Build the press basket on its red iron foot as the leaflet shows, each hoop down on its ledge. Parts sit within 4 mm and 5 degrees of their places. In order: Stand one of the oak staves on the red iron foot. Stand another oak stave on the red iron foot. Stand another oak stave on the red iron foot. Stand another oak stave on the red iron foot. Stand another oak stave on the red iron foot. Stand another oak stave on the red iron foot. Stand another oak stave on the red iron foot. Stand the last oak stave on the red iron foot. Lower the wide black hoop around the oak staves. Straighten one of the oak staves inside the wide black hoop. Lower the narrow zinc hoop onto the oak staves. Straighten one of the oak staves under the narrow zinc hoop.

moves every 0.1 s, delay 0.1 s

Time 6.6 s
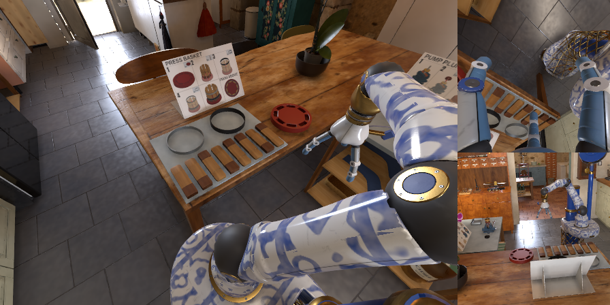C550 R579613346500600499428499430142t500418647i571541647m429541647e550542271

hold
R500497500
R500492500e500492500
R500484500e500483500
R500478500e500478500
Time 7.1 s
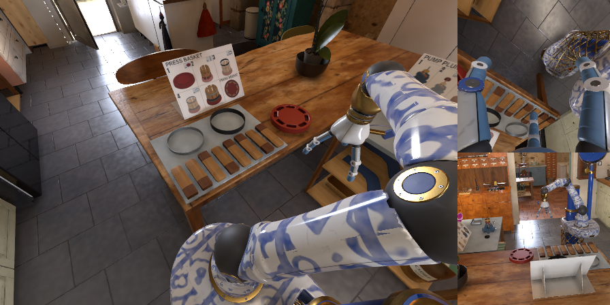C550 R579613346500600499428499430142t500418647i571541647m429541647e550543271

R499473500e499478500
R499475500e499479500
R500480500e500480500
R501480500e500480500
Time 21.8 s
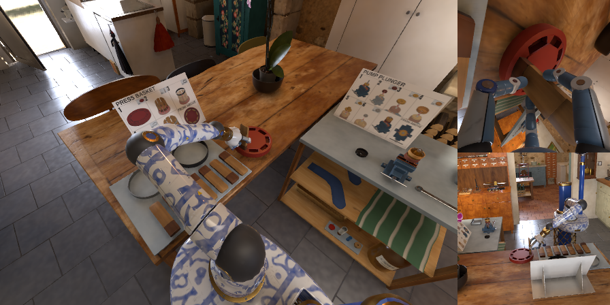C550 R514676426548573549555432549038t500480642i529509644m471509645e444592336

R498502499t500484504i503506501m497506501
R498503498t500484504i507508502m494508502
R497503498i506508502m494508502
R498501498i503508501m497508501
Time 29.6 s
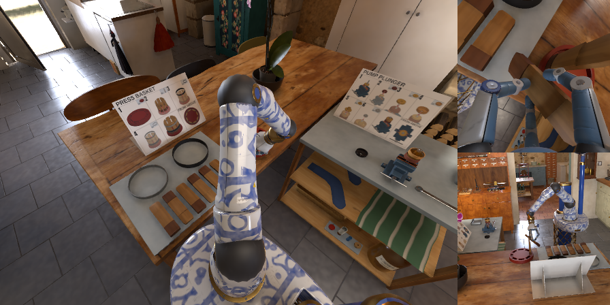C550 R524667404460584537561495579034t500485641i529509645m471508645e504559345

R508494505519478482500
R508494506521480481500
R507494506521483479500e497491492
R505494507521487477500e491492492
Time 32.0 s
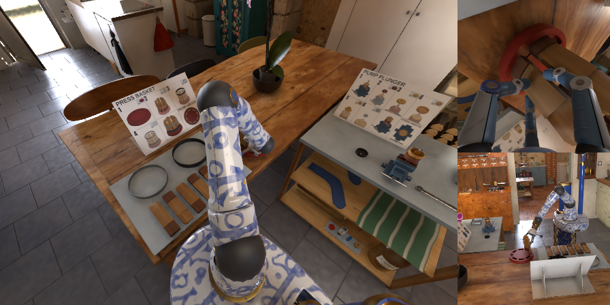C550 R530674420497571570502430571034t500485641i530508645m471507645e491564348

R500500500
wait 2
R500500499i480496493m519496493
R499501498t500494502i486499496m514499496
R499501497t500484505i496505500m503505500
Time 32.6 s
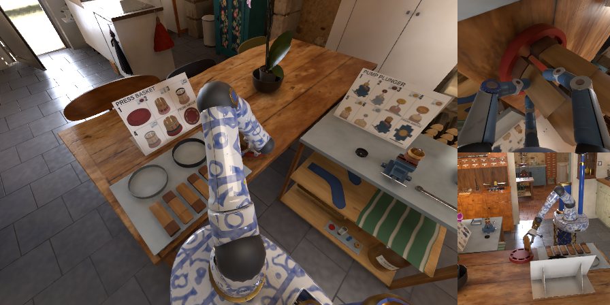C550 R530674420497571570502430571034t500485641i530508645m471507645e491565348

R499502496t500478505i504509501m495510501
R499502497t500482503i505510501m494510501
R500502497i506508501m494509501e503499500
R500502497i503505500m498505500
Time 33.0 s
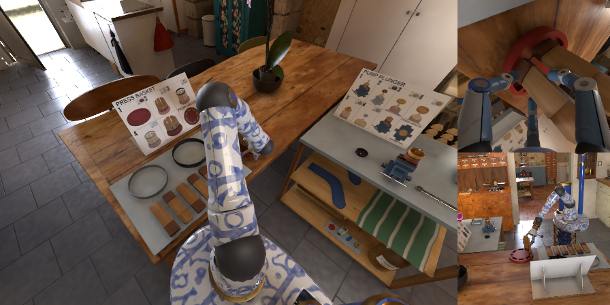C550 R529675418497571570502430571059t500462646i533517646m466517646e491565348

R500501497i501502500m500502500
R500499493m501500500
R500496489
R500495485
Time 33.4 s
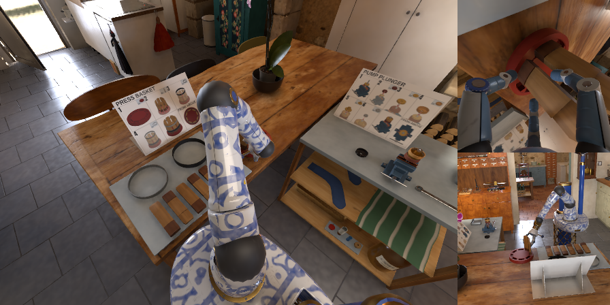C550 R529675416497571570502430571064t500461647i535520646m465520646e491565348

R497495482499501502500
R489497480495502507500
R479499478490504512500
R468500473485505516500
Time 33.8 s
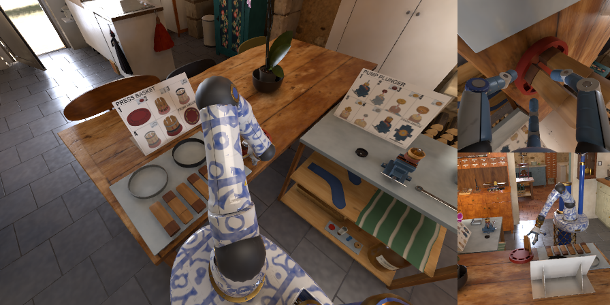C550 R526674408494574567509434574064t500460647i535520646m466520647e492560345

R459498468481504518500
R454497465480502517500
R452497463480499514500
R450498463480495511500
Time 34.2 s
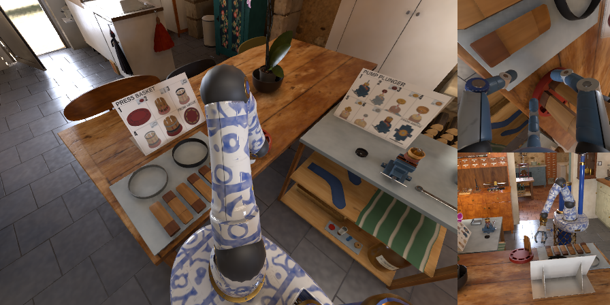C550 R505673391475587543526463589064t500460647i535520646m466520647e496548334

R449499463480492509500
R449499464480488506500
R449499465480484503500
R449499464479481500500e465505496
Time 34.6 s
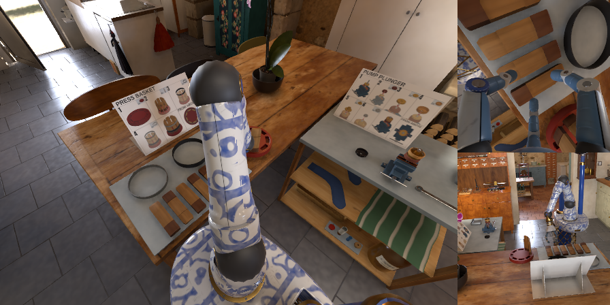C550 R485673376464592516515489598064t500460647i535520646m466520647e493545330

R449499464478478496500
R451499465478476493500
R455499466479475490500
R458500468480475488500
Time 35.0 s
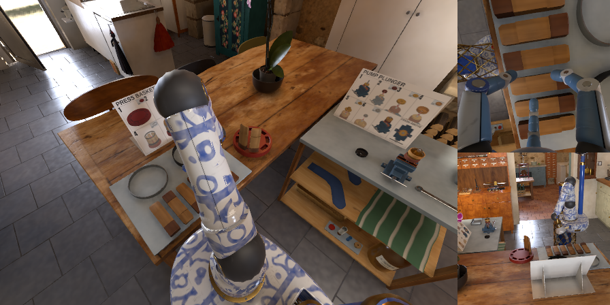C550 R465672359473593476483520597064t500460647i535520646m466520647e477548327

R459501469481475486500
R459502469483475485500
R460503469484476484500e453532490
R462504470485476483500e453537488
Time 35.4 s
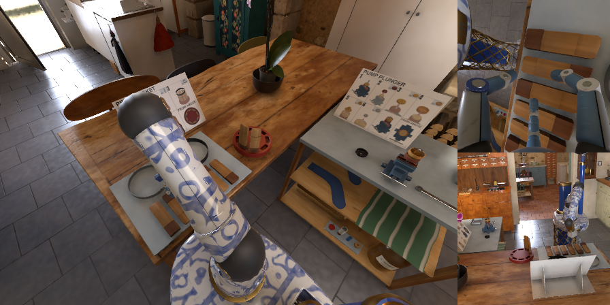C550 R449672345507585448458550576064t500460647i535520646m466520647e458557325

R463505471487477482500
R468506474490480483500
R474507477492484486500
R483510485495489491500
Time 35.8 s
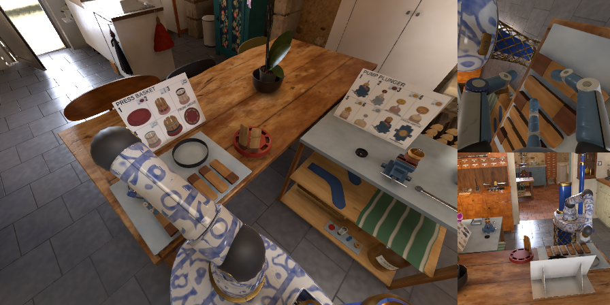C550 R436674333545569444454572551064t500460647i535520646m466520647e440573319

R491511492497494495500
R497507496
hold
hold
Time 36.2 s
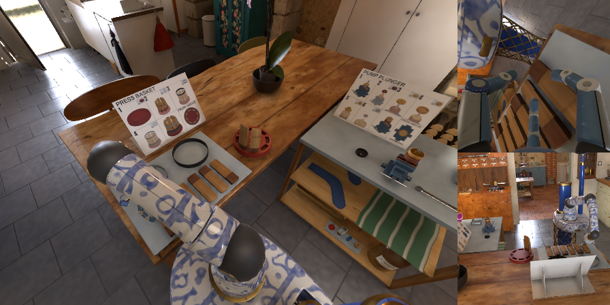C550 R432677330555563445456578545064t500460647i535520646m466520647e434582317

hold
hold
hold
R500500501
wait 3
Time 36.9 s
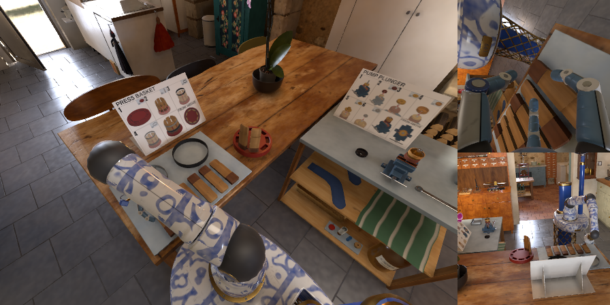C550 R432677330554563445455577545064t500460647i535520646m466520647e434582318

R501505501
R502510501
R502515500
R501517500
R500515500
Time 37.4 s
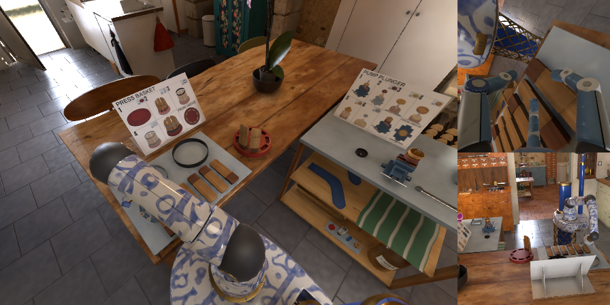C550 R433682330554563445456577545064t500460647i535520646m466520647e433587319

R499511500
R498507498
R497503497
R497502496
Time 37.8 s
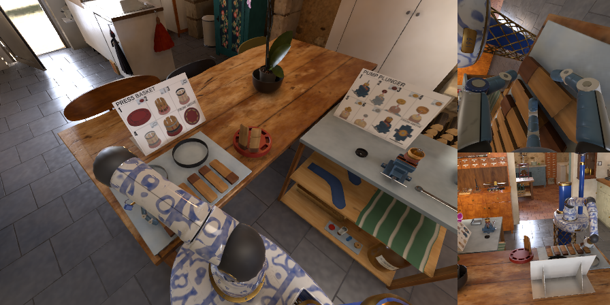C550 R432686330554563445456577545063t500460647i535520646m465518646e433589319

R496502495m501503500
R496503495m501504500
R496503495
R498502498m501504500
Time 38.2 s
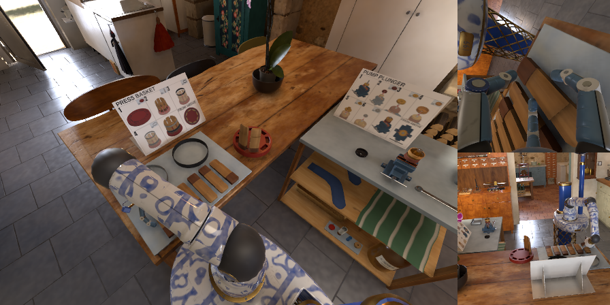C550 R431687328554564445456577545063t500460647i535520646m466519646e432590318

R500501500m500501500
hold
Rm500499500
hold
Rm500499500
Rt500503500i498499500m502498500
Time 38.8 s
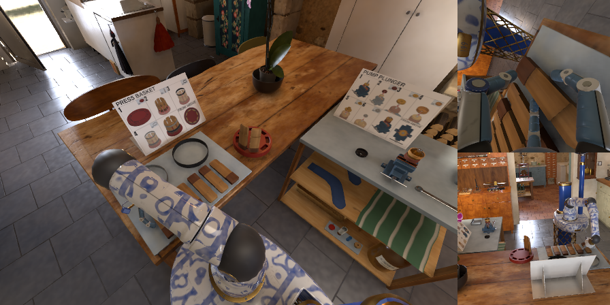C550 R430688328554563445455577545064t500461647i535520646m466520646e432590319

R501500501t500508500i493496500m506495500
R501501501t500512500i490494500m510494500
R501501501t500507500i490494500m509494500
R501501501t500501499i496498499m504498499
Rt500504497i489495495m511495495
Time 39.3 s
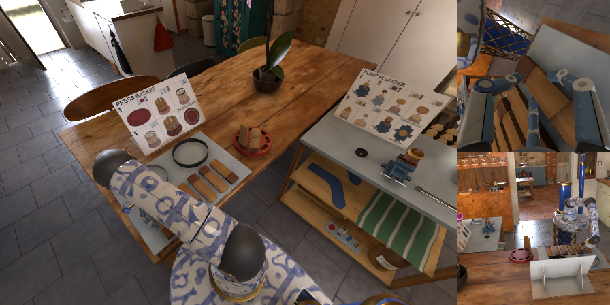C550 R431688328554563445455577545049t500471647i530516647m470516647e432591319

R500498500t500511495i481491491m520491491
R500490500t500512495i479491491m521491491
R502481501501500501500t500507497
R511474506504500504500t500502499i480495493m520495493
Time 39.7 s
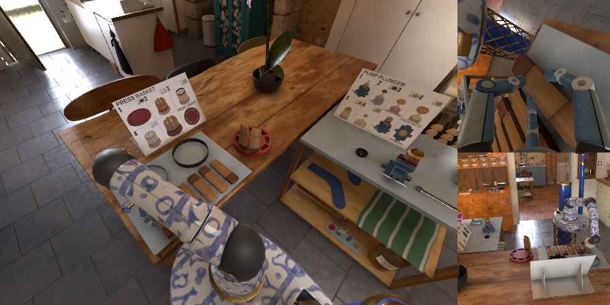C550 R431687329554563445455577545039t500480642i529511645m471511645e432589319

R522470513507500507500e515455490
R537472522511500510500t500499501
R548477529513500512500
R554482532514500513500
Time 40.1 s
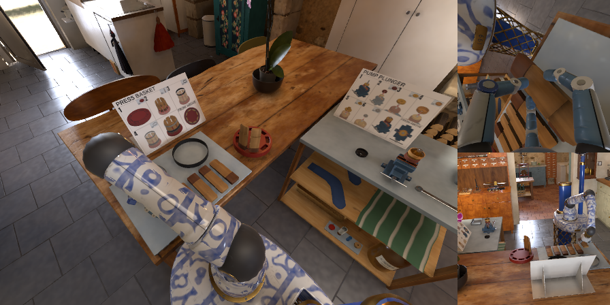C550 R440676334547574452448567553037t500482641i530509645m471510645e439571316

R555486533514499513500
R555488534514499512500
R555489534514500512500
R555490534513500512500
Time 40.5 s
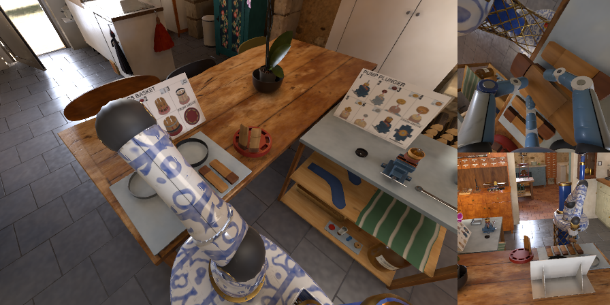C550 R463670348530590468437544564038t500481642i530509645m471509645e456553316

R556491534513499512500
R556493534514499512500e543483507
R556493534514500512500e544487509
R556494534513500512500e547491511
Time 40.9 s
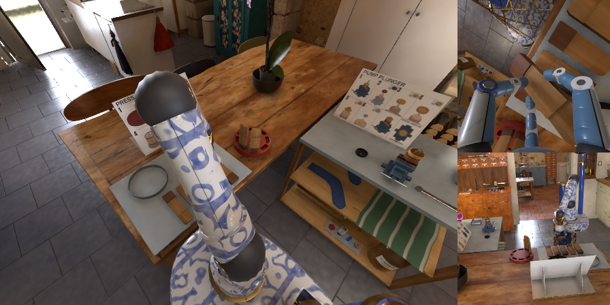C550 R488667365509599489430514570037t500481642i529509645m471509645e479542321

R556495533513500512500e551495512
R556495533514500513500e553498511
R556495533514500513500
R555495535514500513500
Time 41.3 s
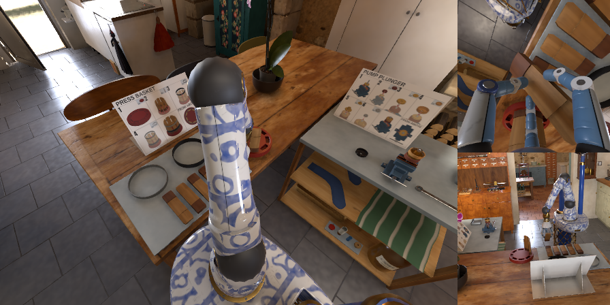C550 R512665380490599508430487570037t500481642i529509645m471509645e502542326

R554495536514500513500
R553495538514500513500
R550495541515500514500
R546496544516500515500e550530515
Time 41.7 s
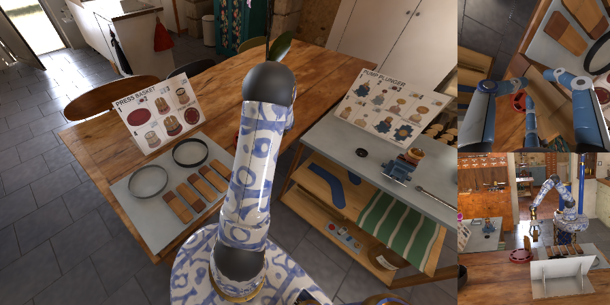C550 R534662396471592527435461565037t500481642i529509645m471509645e524549332

R542497546516500515500
R531502544515501514500
R520506539513501512500
R507510528509500508500
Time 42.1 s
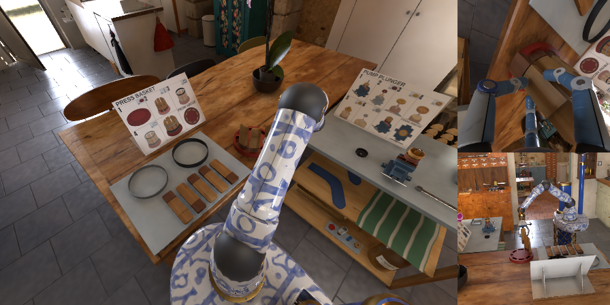C550 R549662415454577544445436554037t500481642i529509645m471509645e541565338

R498512517505500504500
R496508508503501502500
hold
hold
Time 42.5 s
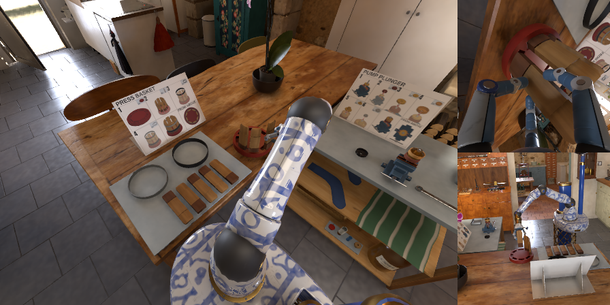C550 R550665422450571549449430550037t500481642i529509645m471509645e545570340

hold
hold
hold
R496502504500499500500
R493505508
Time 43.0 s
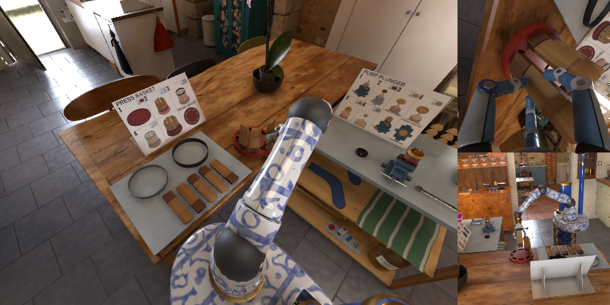C550 R550665422450571550450430550037t500481642i529509645m471509645e545570340

R493508509
R494509506
R496509504
R499508502
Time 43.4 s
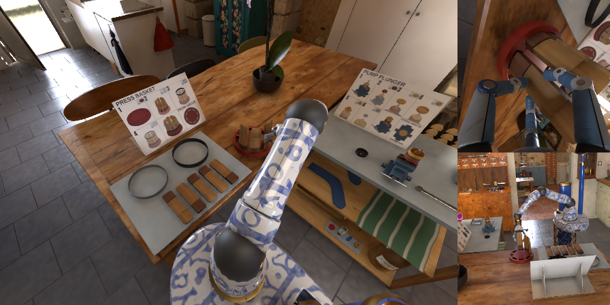C550 R547668425449571549449430550037t500481642i529509645m471509645e544573342

R500508500
R500508499
R500508499
R500507500500499500500
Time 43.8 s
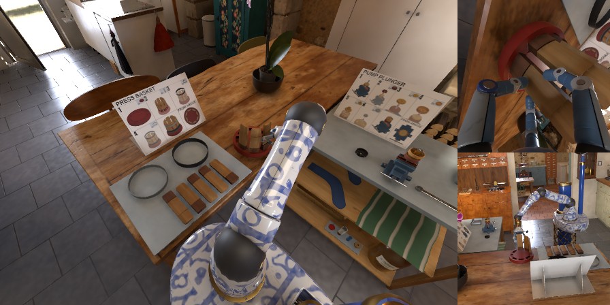C550 R547672425449571549449430549037t500481642i529509645m471509645e545575343

R500505500
hold
hold
hold
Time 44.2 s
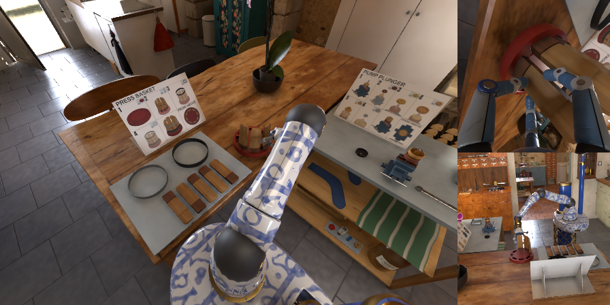C550 R547674425449571549449429549037t500481642i529509645m471509645e545577344

hold
R500500500i481496494m519496494
Rt500496501i486499496m513499496
R501501499t500486504i497505500m503505500
R502502499t500481505i504509502m495510502
R502502498t500485503i505510502m494510502
R502502498t500492501i505508501m494508501
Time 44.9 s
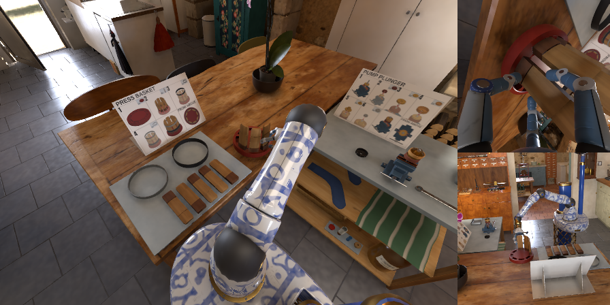C550 R548675425449571549449430549057t500463646i533516646m468517646e546577344

R502501498i502505500m498504500
R503501498i500501500m500501500
R505499496
R507497493
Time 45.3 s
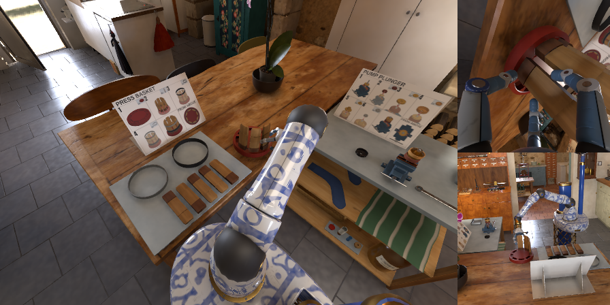C550 R549675424449571549449430549064t500461647i535520647m466520647e547577343

R510495490
R510495487
R503494478496500496500
R493494468492500492500
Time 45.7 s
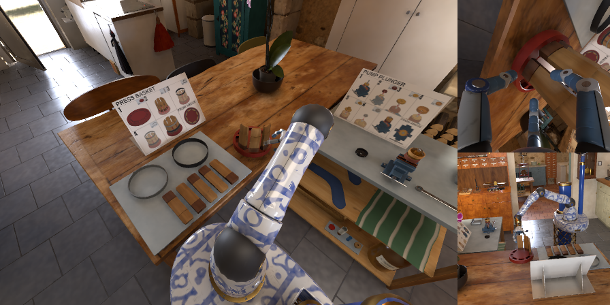C550 R552674419450572548448430550063t500461647i534520647m466520647e548576341

R477495460488500489500
R464497456486500487500
R455498455485499486500e447460492
R450499456485499485500
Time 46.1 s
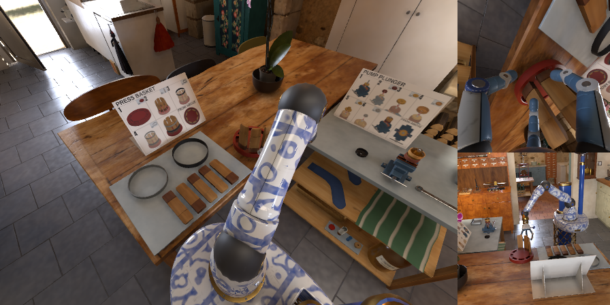C550 R539672399465588533437452561063t500461647i534520647m466520647e531555336

R448500459485499485500
R447500461485500486500
R445500462485500486500
R444500463485500486500
